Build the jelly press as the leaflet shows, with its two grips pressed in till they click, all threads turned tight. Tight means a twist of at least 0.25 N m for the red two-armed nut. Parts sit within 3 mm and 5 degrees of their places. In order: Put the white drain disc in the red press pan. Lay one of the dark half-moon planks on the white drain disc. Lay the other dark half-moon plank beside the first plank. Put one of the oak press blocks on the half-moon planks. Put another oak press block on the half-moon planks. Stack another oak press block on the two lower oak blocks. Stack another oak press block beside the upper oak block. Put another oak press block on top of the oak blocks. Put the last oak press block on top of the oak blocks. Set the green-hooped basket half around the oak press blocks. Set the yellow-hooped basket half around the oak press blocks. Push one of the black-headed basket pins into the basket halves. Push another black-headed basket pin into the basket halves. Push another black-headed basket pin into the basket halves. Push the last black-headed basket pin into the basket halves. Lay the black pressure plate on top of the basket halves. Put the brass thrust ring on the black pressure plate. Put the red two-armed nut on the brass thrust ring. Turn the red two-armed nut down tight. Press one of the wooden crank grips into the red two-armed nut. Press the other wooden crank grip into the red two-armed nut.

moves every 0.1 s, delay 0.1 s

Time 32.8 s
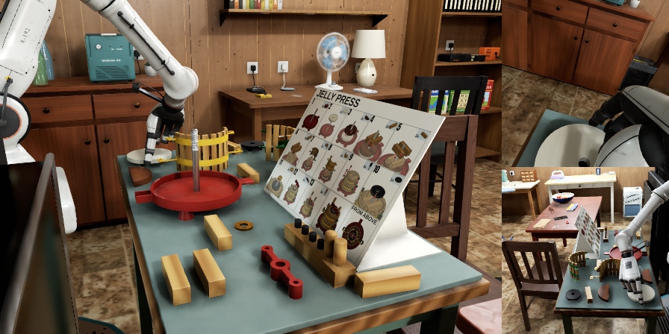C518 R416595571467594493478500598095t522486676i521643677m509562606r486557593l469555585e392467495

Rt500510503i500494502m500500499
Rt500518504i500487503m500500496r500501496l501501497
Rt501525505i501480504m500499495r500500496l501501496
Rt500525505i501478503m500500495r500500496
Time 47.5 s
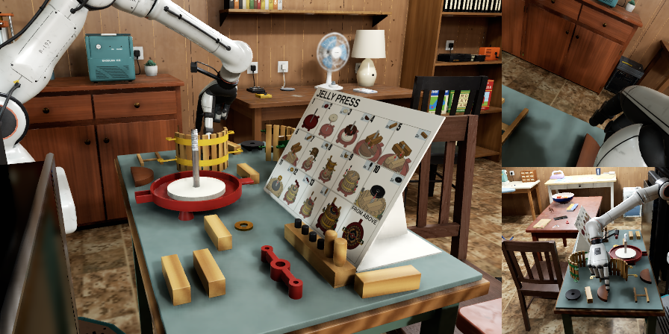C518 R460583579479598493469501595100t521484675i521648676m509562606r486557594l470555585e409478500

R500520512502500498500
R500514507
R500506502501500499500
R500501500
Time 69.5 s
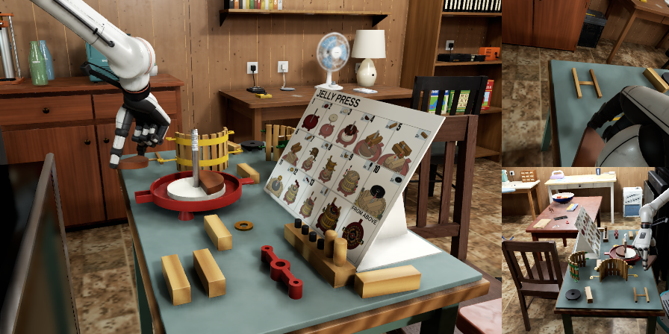C518 R419581512474596491524515596088t521492677i521639679m509563589r485560579l469559572e358457445

R503494485496518501500
R504494486496518501500
R504494486496518501500
R505495486497519501500
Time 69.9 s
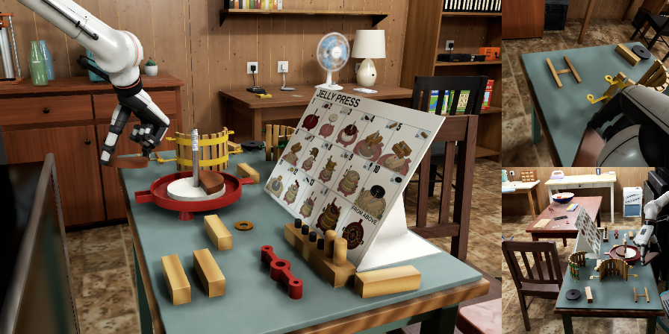C518 R420578506470595494549521584088t521492677i521639679m509563589r485560579l469559572e349457441

R506496487498519500500
R505496487498518501500
R506496487498518501500
R507497488498518500500
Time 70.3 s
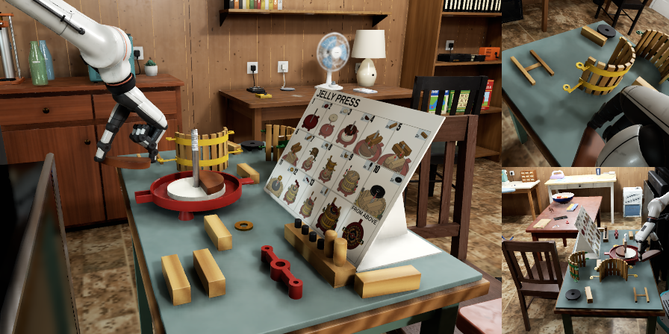C518 R422577501467595501571524566088t521492677i521639679m509563589r485560579l469559572e342458437

R507497488498519500500
R508497489498518500500
R508498489498518500500
R508499489498518500500
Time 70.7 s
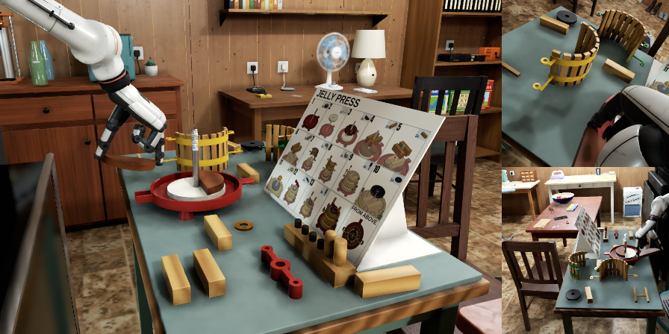C518 R426576496468594509587525543088t521492677i521639679m509563589r485560579l469559572e336459435

R509499490499519499500
R510498490499519499500
R509499491498518499500
R510500491498518498500t499521503r500501500
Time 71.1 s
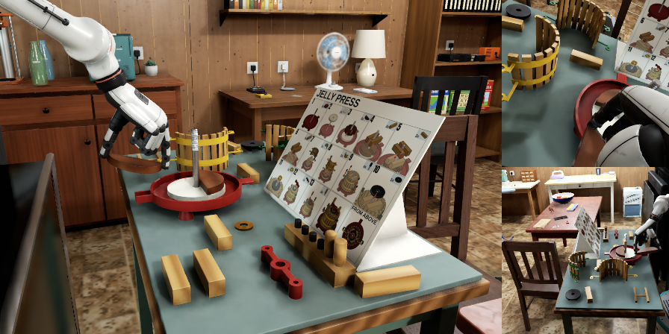C518 R430575492472594518596525516088t521492677i521639679m509563589r485560579l469559572e333459434

R511500492499519498500
R511500492499519498500
R511500493498518498500
R512501494497518498500
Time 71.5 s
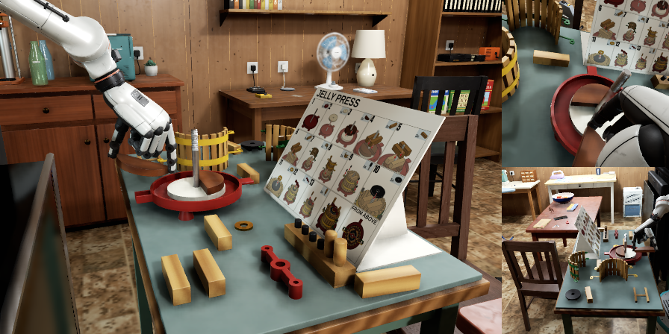C518 R435575489481595524597523488088t520492677i521639679m509563589r486561580l469559572e332460432

R513501494497519497500
R513501494497519497500
R513502495497518497500
R513503496497519497500
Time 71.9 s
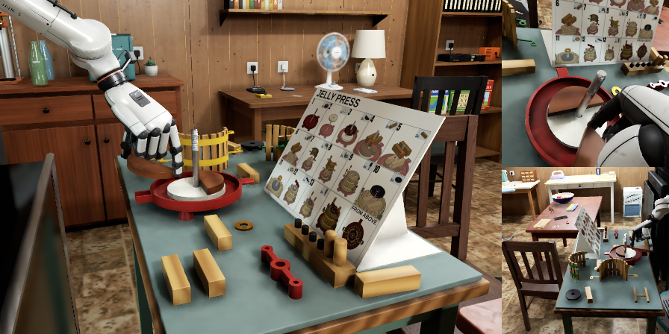C518 R441576487491596526590519460088t520492677i521639679m509563589r486561580l469559572e335459433

R513503497497519497500
R515502497496519497500
R515503497496518497500
R515503498496518496500
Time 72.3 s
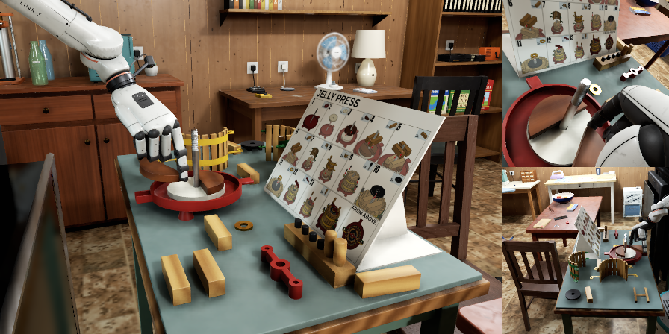C518 R447577485503597523576513436088t520492677i521639679m509563589r486561580l469559572e344458437

R515504499496518496500t502520503
R515504499496518497500
R515504498496518497500
R514503499496517497500
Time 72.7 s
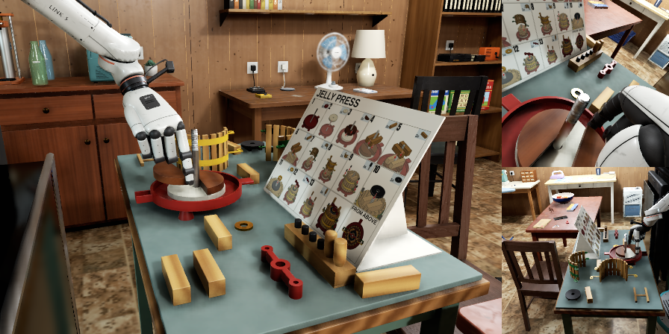C518 R455579484513598515555506417088t521492677i521639678m509563589r486561580l469559572e355457445

R512502499497515497500
R508502499498511498500
R505501499499507499500
R502500499
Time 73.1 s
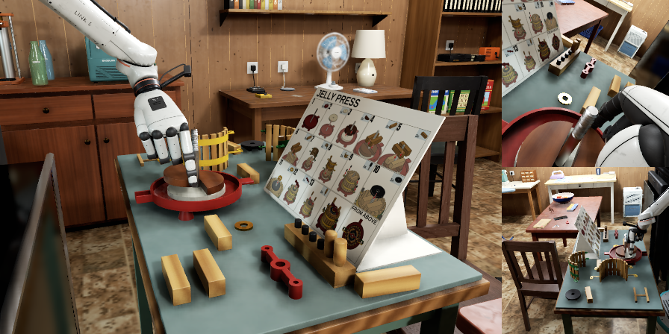C518 R460580484519598508538500407088t521492677i521639678m509564589r486561580l469559572e364459453

R501499499
hold
hold
R501504500499500500500
R503508500499500501500
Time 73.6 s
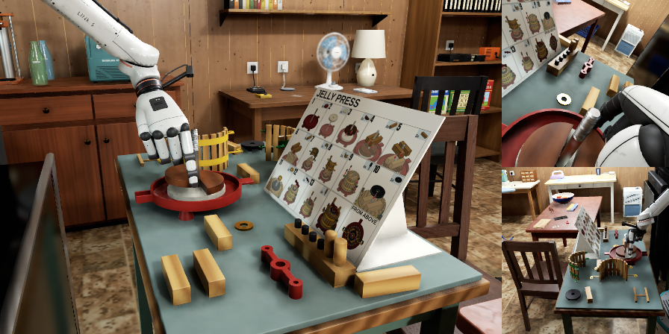C518 R460580484519598508537500407088t521492677i521639678m509563589r486561580l469559572e366459454

R503511501499500501500t499521503
R503510500499499501500
R502508500
R501505500
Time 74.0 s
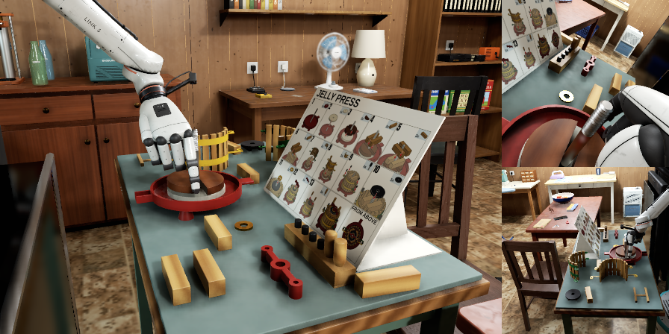C518 R461585484518598506537499407088t520492677i521639678m509563589r486561580l469559572e369460457

hold
R499501499t502520503
hold
hold
Rt500510502i500491502
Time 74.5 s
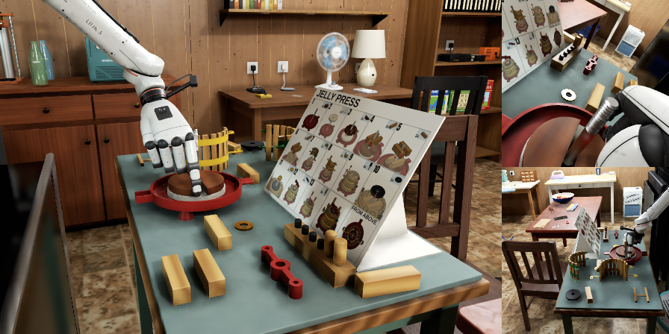C518 R462586484518598507537499407088t521492677i521639678m509563589r486561580l469559572e370460457

R499500499t499500500i500500501
R499499499t499499500i500501500
R500498499t499498500i500501500
R500495499t500499500i500501500
R500490499t500498500i500502500
R500485500t501496499i500505499m500499506r500500504l501498505
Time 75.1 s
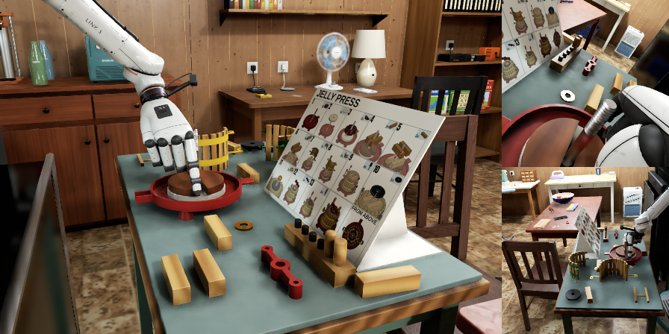C518 R462584484517598506537499407092t520489677i521642678m509564589r486561580l469559572e370460457

R500484500i500505499m500499508r500499506
R499487499t501497499m500501510r500495507l501497508
R499490499m499500509r500497507l500499505
Rt501499500i501501500m499499508r500501505l500500504
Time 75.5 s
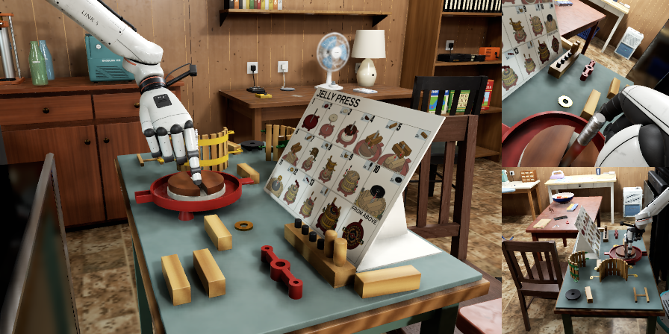C518 R462578484518598506537499407098t521486675i521647677m509563598r486557586l469556579e367459455

R500498500r500501505l501500502
Rr500500503l501500502
Rm500500501r500499502l500500502
R499499499t500507502i500498501r500499502l500499503
R500493499t500509502i500492502
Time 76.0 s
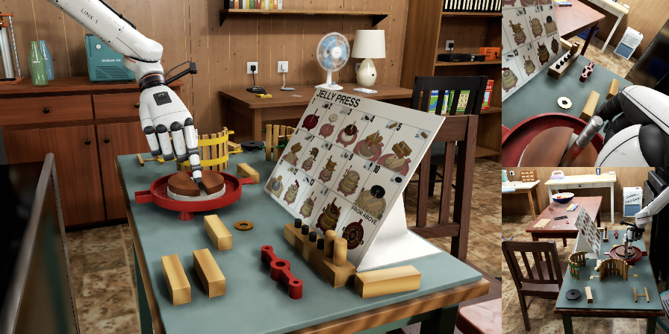C518 R462577484518598506537499407099t521484675i522648676m508562605r486558592l469556582e366459454

R500485499t500508501i500489502
R501475501t500504500i500496501l501500500
R503469504t499502499i499501498
R509466512
